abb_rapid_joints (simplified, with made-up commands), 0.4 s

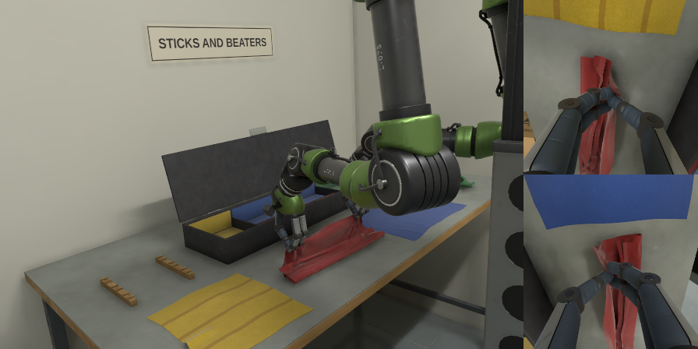R joints -16 -21 113 -13 -53 -160, 384 -155 876, 0 0 -100, -100 0 0, 0, tips 0 -4 146, 12 3 147, -12 3 147. L joints -22 -18 110 -18 -54 -153, 395 124 871, 1 0 -100, 100 0 1, 0, tips 0 4 146, 12 -5 147, -12 -5 147. Torso joints 750. Base. Camera -289 822 1295, 72 -65 -24, -68 -73 -8
T_ROB_R: MoveAbsJ [-16.1,-21.3,112.7,-13.3,-53.3,-159.6], v10, fine, tool0;
T_ROB_R: g_MoveTo 0.0;
T_ROB_R: Set_thumb [0.0,-4.3,145.6];
T_ROB_R: Set_index [11.5,2.7,146.6];
T_ROB_R: Set_middle [-11.5,3.0,146.7];
T_ROB_L: MoveAbsJ [-22.0,-18.3,109.5,-17.6,-54.4,-152.6], v10, fine, tool0;
T_ROB_L: g_MoveTo 0.0;
T_ROB_L: Set_thumb [0.0,3.8,145.5];
T_ROB_L: Set_index [11.5,-5.0,146.6];
T_ROB_L: Set_middle [-11.5,-5.2,146.6];
Set_torso [750.0];
Set_base [0.0,0.0,0.0];

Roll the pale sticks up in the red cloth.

T_ROB_R: MoveAbsJ [-17.3,-23.8,115.2,-14.1,-53.7,-158.2], v50, fine, tool0;
T_ROB_R: Set_thumb [0.0,25.1,126.5];
T_ROB_R: Set_index [11.5,-20.4,133.5];
T_ROB_R: Set_middle [-11.5,-20.8,133.2];
T_ROB_L: MoveAbsJ [-23.2,-20.4,111.8,-18.2,-55.0,-151.3], v40, fine, tool0;
T_ROB_L: Set_thumb [0.0,-25.4,126.1];
T_ROB_L: Set_index [11.5,18.7,134.0];
T_ROB_L: Set_middle [-11.5,17.6,133.9];
Set_base [-0.1,0.0,0.0];
